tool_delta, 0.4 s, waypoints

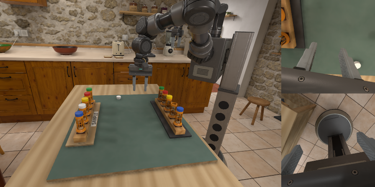R 279 78 1206, 0 100 0, 58 0 82, 110. L 8 262 699, 1 100 0, -100 1 1, 45. Base. Camera 1222, 2 38 92, 100 -5 0

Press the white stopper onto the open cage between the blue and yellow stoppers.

R500500500500500500500 L420621562499500500501 B500500500
